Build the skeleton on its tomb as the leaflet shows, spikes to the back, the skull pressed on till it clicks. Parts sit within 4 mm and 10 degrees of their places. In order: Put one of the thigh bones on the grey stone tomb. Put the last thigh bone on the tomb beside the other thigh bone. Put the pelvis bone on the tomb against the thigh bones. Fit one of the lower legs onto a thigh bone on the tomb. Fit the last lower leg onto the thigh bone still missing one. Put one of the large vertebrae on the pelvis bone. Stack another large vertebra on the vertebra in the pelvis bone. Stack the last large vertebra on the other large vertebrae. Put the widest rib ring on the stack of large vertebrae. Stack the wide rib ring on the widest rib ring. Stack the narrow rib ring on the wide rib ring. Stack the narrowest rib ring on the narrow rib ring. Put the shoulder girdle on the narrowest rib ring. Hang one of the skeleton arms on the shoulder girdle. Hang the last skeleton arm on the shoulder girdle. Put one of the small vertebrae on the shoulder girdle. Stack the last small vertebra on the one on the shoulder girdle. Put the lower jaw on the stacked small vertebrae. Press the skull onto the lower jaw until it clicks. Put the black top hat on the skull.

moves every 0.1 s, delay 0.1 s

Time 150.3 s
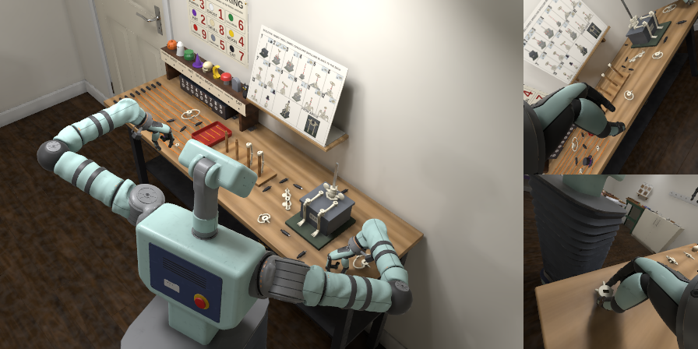C543 R565846501489593464404500528011t512521604i513553605m506537556e594792442 L419790594500600500410500457014t513479605i513442606m506463562e354744527

R502479512500515500500
R502480514500517500500
R502481514500518500500
R502481514500518500500
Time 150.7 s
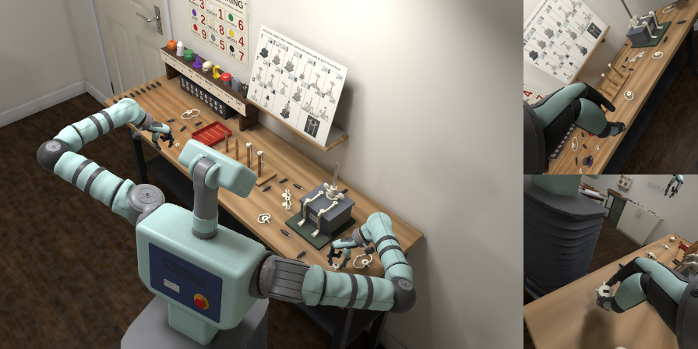C543 R566838507482593467413500549011t512522604i513553605m506537555e596787440 L419790594500600500410500457014t513479605i513442606m506463562e354744527

R502481513500517500500
R501482513501518500500
R501483512501518500500
R502483512500518500500
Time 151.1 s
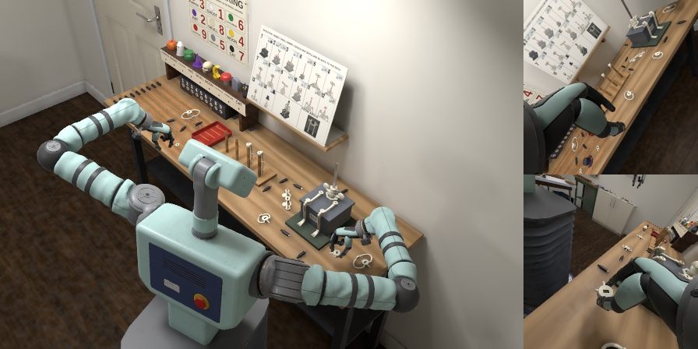C543 R566831513474593472427500569011t512522604i513553605m506537554e596784438 L419790594500600500410500457014t513479605i513442606m506463562e354744527

R502483512500518500500
R501484512501517500500
R501484512501517500500
R501484511500518500500
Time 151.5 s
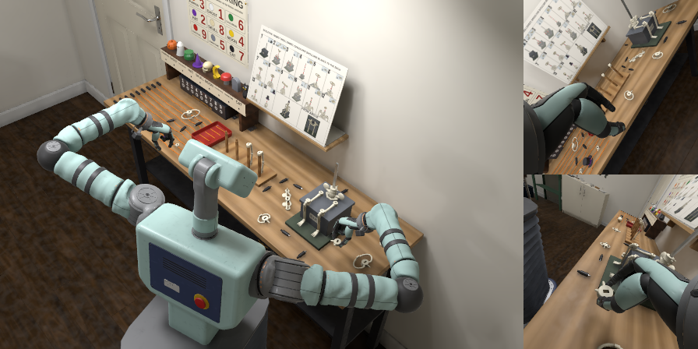C543 R567824519468593480449500586011t512522604i513553605m506537554e597780436 L419790594500600500410500457014t513479605i513442606m506463562e354744527

R501484511500518500500
R501484511500518500500
R501484511500518500500
R501485511501517500500t502508498m500501500
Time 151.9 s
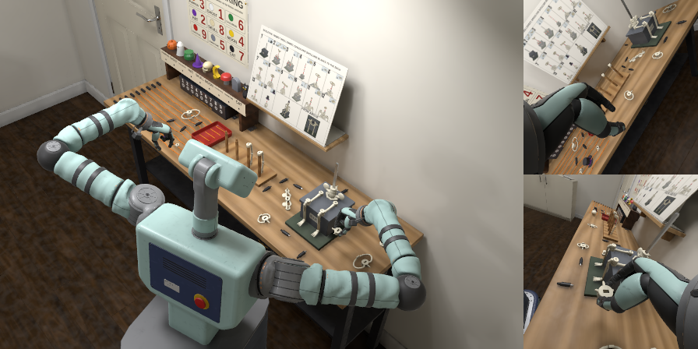C543 R568817525464593490474501597011t512522604i513553605m506537554e597775434 L419790594500600500410500457014t513479605i513442606m506463562e354744527

R501485511501517500500
R501484511500518500500
R501485511500518500500
R501485511500518500500
